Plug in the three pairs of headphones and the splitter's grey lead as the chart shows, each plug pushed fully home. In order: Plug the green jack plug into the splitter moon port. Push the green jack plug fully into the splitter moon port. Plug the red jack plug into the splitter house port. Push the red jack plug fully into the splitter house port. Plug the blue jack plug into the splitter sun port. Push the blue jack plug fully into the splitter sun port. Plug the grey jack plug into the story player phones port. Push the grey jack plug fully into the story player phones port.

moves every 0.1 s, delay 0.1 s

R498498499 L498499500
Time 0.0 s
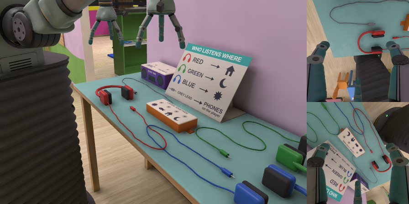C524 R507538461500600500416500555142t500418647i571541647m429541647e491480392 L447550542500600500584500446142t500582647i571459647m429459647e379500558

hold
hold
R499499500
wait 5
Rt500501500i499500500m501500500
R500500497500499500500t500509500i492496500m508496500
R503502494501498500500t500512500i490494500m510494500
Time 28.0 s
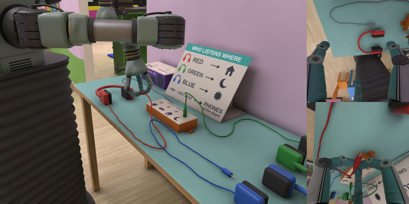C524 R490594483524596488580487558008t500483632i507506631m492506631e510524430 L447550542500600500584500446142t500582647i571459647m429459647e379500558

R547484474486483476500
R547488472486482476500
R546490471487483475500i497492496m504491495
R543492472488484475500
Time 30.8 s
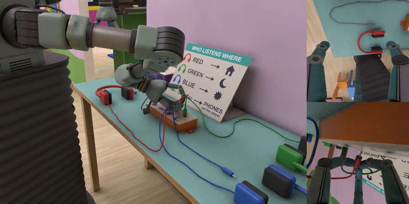C524 R529597463590541485526477594008t500483633i507506631m493506631e509534423 L447550542500600500584500446142t500582647i571459647m429459647e379500558

R497503499
Rt500509495i493493494m507493494
R497502499t500510494i492493493m509493493
Rt500511494i491492492m510492492
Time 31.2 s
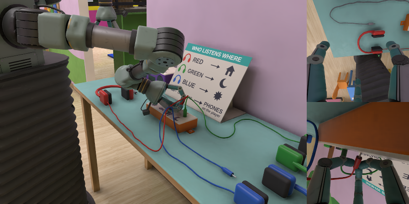C524 R529598463590541485526477594008t500483633i506506631m493507631e509535423 L447550542500600500584500446142t500582647i571459647m429459647e379500558

hold
hold
R496498500
R494497501500500501500
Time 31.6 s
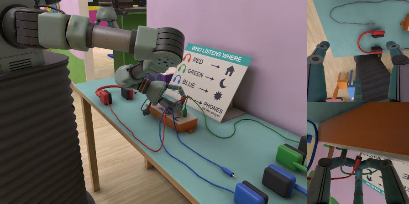C524 R529598463590541485526477594007t500484633i506506631m493507631e509535423 L447550542500600500584500446142t500582647i571459647m429459647e379500558

R492497501500500502500
R492497501500500504500
R491498501500499507500
R491500501500499510500
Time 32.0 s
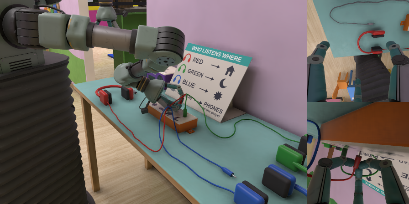C524 R527597463589544485527478594008t500484633i506506632m493507631e509534424 L447551542500600500584500446142t500582647i571459647m429459647e379500558

R491501502498498513500
R493502501497497516500
R495502501496495519500
R496503500495493521500
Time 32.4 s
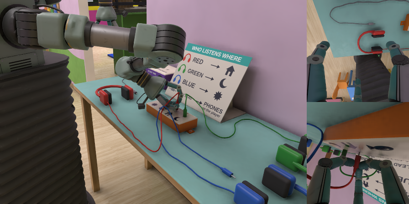C524 R525598464580558486527485595007t500483633i505507631m493507631e509532419 L447550542500600500584500446142t500582647i571459647m429459647e379500558

R497501500495492521500
R497501500496491520500
R497501500498494514500
hold
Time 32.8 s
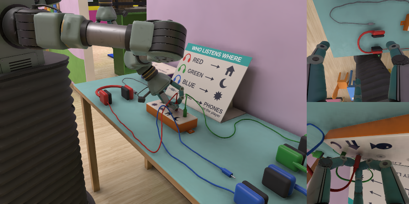C524 R524599464564576490519497598007t500483633i505507631m493506631e508528410 L447550542500600500584500446142t500582647i571459647m429459647e379500558

hold
Rt500512492i494490492m509493493
hold
Rt500506496i497495496m505496497
R498499499t500500501i499500500m501500500
R498498498500500503500t500498500i501501500m499501500
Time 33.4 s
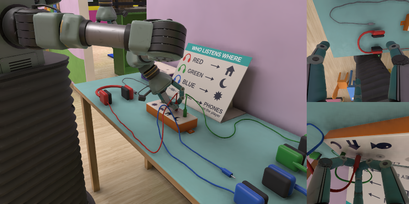C524 R524599464562578490518498598008t500483633i505507631m493506631e508528408 L447550542500600500584500446142t500582647i571459647m429459647e379500558

R498497497501499507500t500497500i502501500m498501500
R498495496501499512500t500496499i503502499m497501499
R498493496502499516500t500495499i509504500m493503500
R499491497502499518500t500498499i511503501m492503501
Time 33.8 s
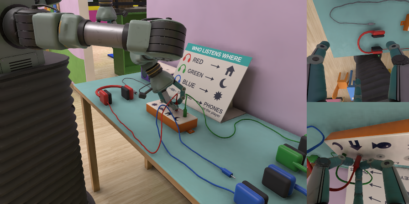C524 R524599464553584491518499598015t500479633i508509631m490508631e507527404 L447551542500600500584500446142t500582647i571459647m429459647e379500558

R499490498503499519500t500501499i510501501
R499491500502499516500t500502500i505500501m496501501
Rm498500501
Ri500499500
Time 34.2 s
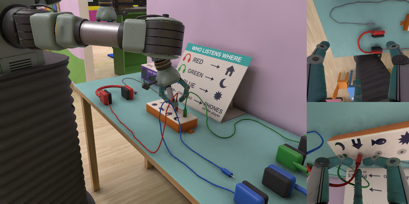C524 R523596463533594494517500599026t500479633i518511632m483511632e505525398 L447550542500600500584500446142t500582647i571459647m429459647e379500558

hold
hold
R499494499t500505500i496498500m504497500
R499491499
R499491500t500505500i496498500m504497500
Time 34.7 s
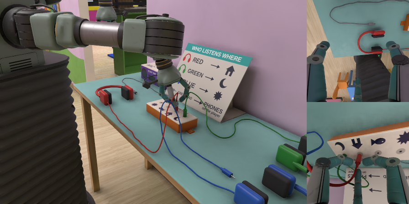C524 R523596463532595494516501599024t500480633i517510632m483510633e505524398 L447550542500600500584500446142t500582647i571459647m429459647e379500558

Rt500504500i496498500m505498500
R498499500t500504500i496498500m505498500
R499501500t500504500i496497500m505498500
R498505500t500505500i496497500m504497500
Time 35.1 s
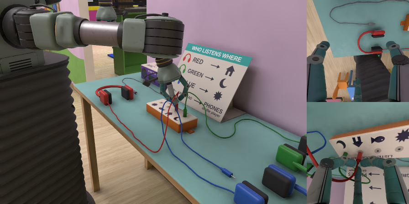C524 R523594463532595494516500599012t500486633i512507632m489507633e505524398 L447550542500600500584500446142t500582647i571459647m429459647e379500558

R498507499t500505500i496497500m504497500
R498509499t500505500i496498500m505497500
R499510499t500502499i498499499m503498498
R500511499t500504497i495497496m506496495
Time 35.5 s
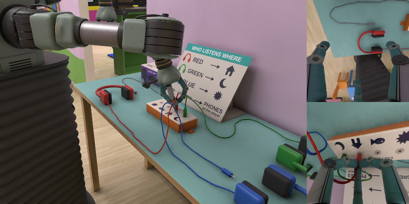C524 R523596463532594494516500599004t500491633i509506633m492505634e505525398 L447550542500600500584500446142t500582647i571459647m429459647e379500558

R501511499500500501500t500506496i492495495m509495493
R500510500m509495494
R498507500
R496507500
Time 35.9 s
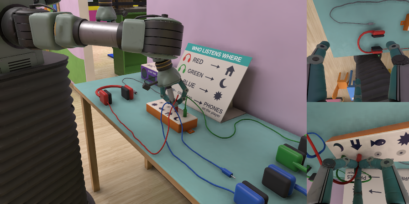C524 R523598463532595495516500599004t500490632i509506631m492505633e505525398 L447550542500600500584500446142t500582647i571459647m429459647e379500558

R495506499
R496506498
R497506497
hold
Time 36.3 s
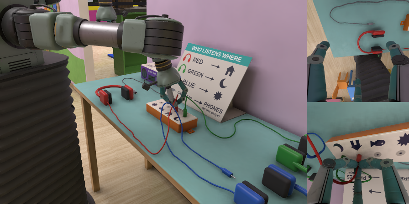C524 R523598463532595495516500599004t500490632i509506631m492505633e505525398 L447550542500600500584500446142t500582647i571459647m429459647e379500558

hold
hold
hold
R498505498i493495496m508495494
R498504498t500500499i498498498m503499497
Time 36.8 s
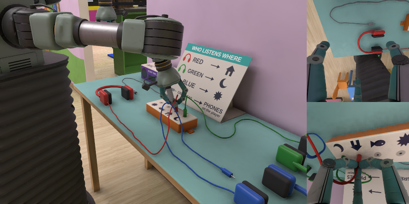C524 R523598463532595495516500599004t500491632i509506631m492505633e505525398 L447550542500600500584500446142t500582647i571459647m429459647e379500558

R498501499t500492501i506502500m494503499
R498497500t500488501i510505501m490506500
R498492500t500488502i512506503m490506501
R497487501i507504502
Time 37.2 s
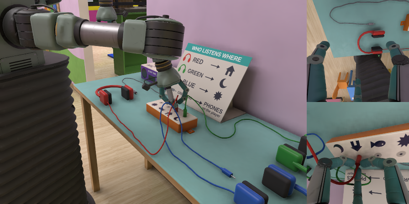C524 R523598463531595494516500599020t500481632i515509632m485508632e505525398 L447551542500600500584500446142t500582647i571459647m429459647e379500558

R495484501t500498500m497502500
R493481501
R490477501
R487474501501499499500
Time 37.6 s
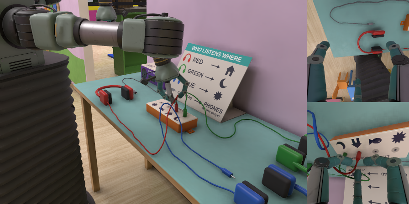C524 R521592464532595495516500599029t500478633i519511633m481511632e505524398 L447550542500600500584500446142t500582647i571459647m429459647e379500558

R489473500502496497500
R494474497503493495500
R504475493504487491500
R514477488505482486500
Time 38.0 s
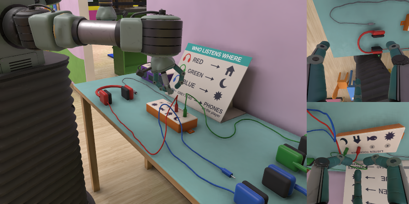C524 R518583463536593500510497599029t500478633i519511633m480511632e504522395 L447550542500600500584500446142t500582647i571459647m429459647e379500558

R522478484506478482500
R526480481504477480500
R529483479502477478500
R529487477499477476500e468511457 Le502501499
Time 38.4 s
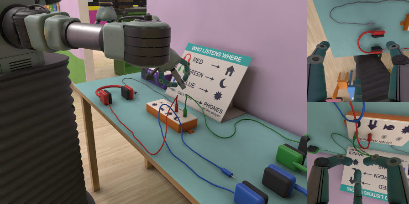C524 R528575458554582518480491598029t500478633i520511633m480511632e497524379 L447550542500600500584500446142t500582647i571459647m429459647e379500558

R528492473496478475500e465513458
R526495471493478475500e464513462
R524498467491479476500
R521499465489479477500
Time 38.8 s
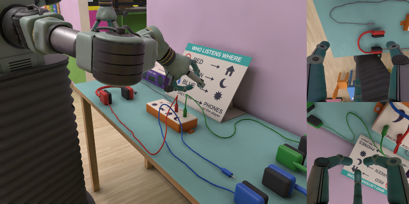C524 R539572448570564532452508588029t500478633i520511633m480511632e484528363 L447550542500600500584500446142t500582647i571459647m429459647e379500558

R518499463488478478500
R515499462487477480500
R511499462486477484500
R509499462484477487500
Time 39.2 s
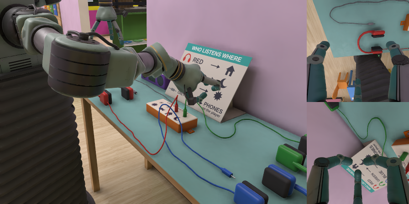C524 R547572434574551544436536568029t500478633i520511633m480511632e469528351 L447550542500600500584500446142t500582647i571459647m429459647e379500558

R506498464484478491500e490456496
R505498467484480494500e499447504
R503499471484483497500
R502501474484485499500
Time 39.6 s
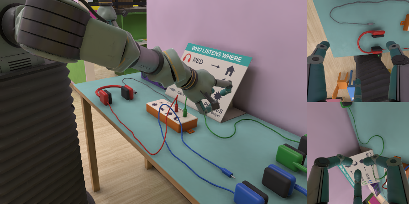C524 R550572421566553553426555538029t500478633i520511633m480511632e463513347 L447550542500600500584500446142t500582647i571459647m429459647e379500558

R501504475484486501500
R501507475483486503500
R500511474481486505500e527458540
R500516473479486508500e531468544
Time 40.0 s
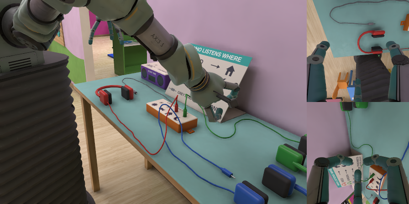C524 R550574411555566551420559511029t500478633i520511633m480511632e468491357 L447551542500600500584500446142t500582647i571459647m429459647e379500558

R499521471477485511500e534477547
R499525470476485513500e539485552
R499526471475486514500e540494554
R499528472475486515500e541505554
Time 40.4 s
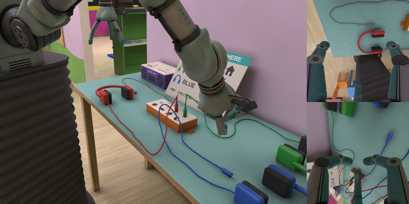C524 R550584400536586537414545478029t500478633i520511633m480511632e480480374 L447550542500600500584500446142t500582647i571459647m429459647e379500558

R498529472476486517500e540516552
R498531474478487517500e538527547
R499532476480488516500
R498531482484491512500
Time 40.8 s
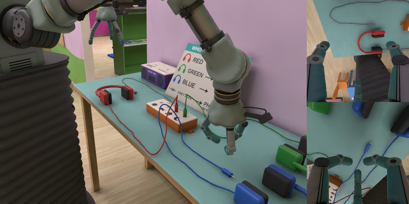C524 R550596390511599513413516452029t500478633i520511633m480511632e494485393 L447551542500600500584500446142t500582647i571459647m429459647e379500558

R498528487489494508500
R498522493494497504500
R498515496
R498508499
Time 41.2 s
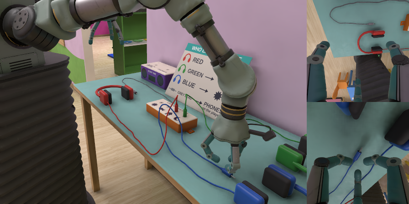C524 R550607385500600500416500445029t500478633i520511633m480511632e502496400 L447550542500600500584500446142t500582647i571459647m429459647e379500558

R499502500500500500500
hold
hold
hold
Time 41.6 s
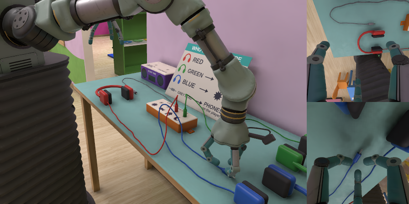C524 R550608385500600500417500445029t500478633i520511633m480511632e502498400 L447550542500600500584500446142t500582647i571459647m429459647e379500558

R499502500500499500500t500502500i499500500
R500506500501498499500t500504499i496498498m503498499
R500509500t500502500i498499500m502499500
R499510500t500501499i498499499m502499499
R499509499t500499500i501500500m500500501
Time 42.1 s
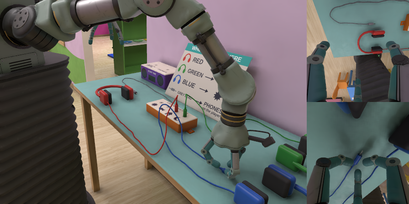C524 R550611385500600501417500444024t500481632i517510632m482510632e503501399 L447550542500600500584500446142t500582647i571459647m429459647e379500558

R498507500t500501499i498498499m502499499
R498504500t500503498i495497497m505497497
R498502500t500500501i500500501m500500501
hold
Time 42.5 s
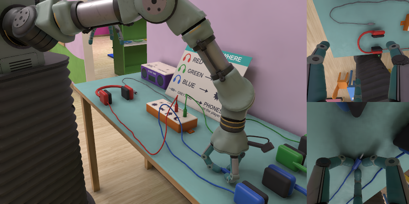C524 R550614385500600500417500444021t500481631i515509631m484509631e503503399 L447550542500600500584500446142t500582647i571459647m429459647e379500558

Rt500498502i503502502m498501502
hold
Rm499501501
Rm498501501
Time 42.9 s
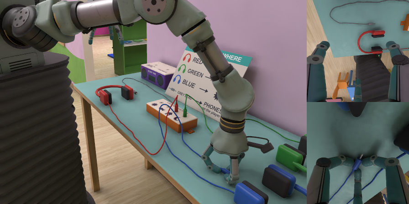C524 R550615385500600501418501443022t500481632i517510632m484509632e503504398 L447550542500600500584500446142t500582647i571459647m429459647e379500558

Rt500505500i497498500m504498500
hold
Ri496498500
Rt500500499i499499499m501499499
R498500500t500504497i494496496m505496496
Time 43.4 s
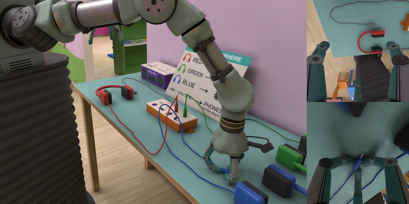C524 R550615385500600501418501443017t500484633i514509633m486508633e503504398 L447550542500600500584500446142t500582647i571459647m429459647e379500558

Rt500508495i490494493m510494493
Rt500509495i490493493m510493493
Rt500509495i493494495m509493494
Rt500509495m507493495
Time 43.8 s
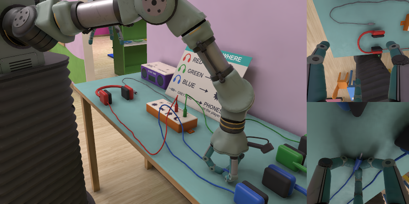C524 R550615385500600501418501443011t500485631i509508630m490508630e503504398 L447550542500600500584500446142t500582647i571459647m429459647e379500558

Ri496493496
Rt500506497i500495499m502494498
Ri499494498m503493497
Rt500508496i498494497m504492496
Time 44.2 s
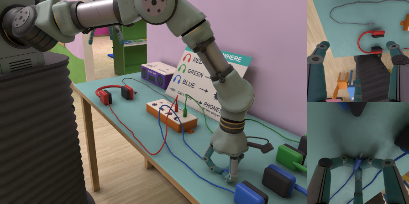C524 R550615385500600501417501444011t500485632i509507630m490508631e503504398 L447550542500600500584500446142t500582647i571459647m429459647e379500558

Rt500509495i496493496m506492494
Rm506491494
Ri496492496
hold
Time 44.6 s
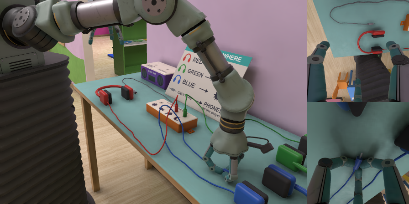C524 R550615385500600501417501443010t500485632i509507630m490507631e503504398 L447550542500600500584500446142t500582647i571459647m429459647e379500558

R499498499
R499495499
R499489500t500508495i499493497m503492496
R499479503500501501500t500507496i501495498m501493497
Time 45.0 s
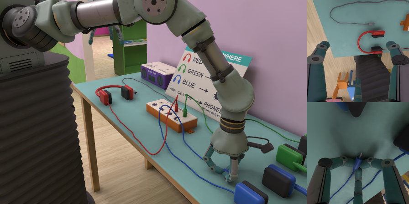C524 R550614385500600500417501444010t500484632i509507631m490507631e503504398 L447551542500600500584500446142t500582647i571459647m429459647e379500558

R498468507500503501500
R498456512501506501500t500509495
R498448518503510501500t500509494
R498443524505513500500e490461519
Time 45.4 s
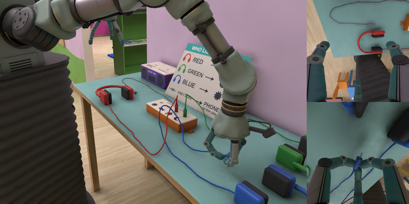C524 R550602388499600501415500448011t500484632i510507630m490507631e502495401 L447550542500600500584500446142t500582647i571459647m429459647e379500558

R497442529506516499500i501494499m501493497e488459520
R496444534508519497500e484458519
R494449539510521496500
R492460543512522493500t500508497i495496496m506496496
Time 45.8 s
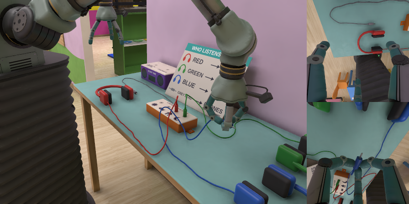C524 R549581400503599510405506468011t500484632i510507630m490507631e496478408 L447550542500600500584500446142t500582647i571459647m429459647e379500558

R490471548513523491500m507495496
R487484551515524489500m506495496
R485492554516525489500t500507496
R481497556517525491500
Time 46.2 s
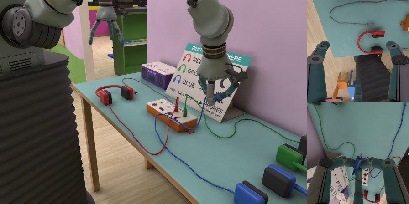C524 R546572419521595524402521501010t500485633i509508630m491508631e487464410 L447550542500600500584500446142t500582647i571459647m429459647e379500558

R478498557518524493500
R475499558518524497500
R473499558519523500500
R472501558520521502500
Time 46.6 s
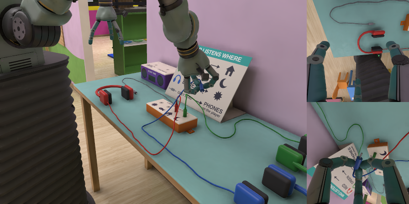C524 R539571442537586535410523537011t500485633i509508630m491508631e482462399 L447550542500600500584500446142t500582647i571459647m429459647e379500558

R471503556520519503500
R470507554521517503500
R470511551521515502500
R470516551523514501500
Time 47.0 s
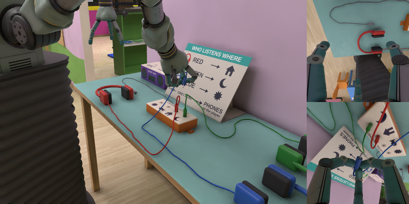C524 R528573463544577547422506563010t500485633i509508630m491508631e487480384 L447550542500600500584500446142t500582647i571459647m429459647e379500558

R471520550523513500500
R472524547523512499500m506494495
R475526541521510498500
R480526530516508498500
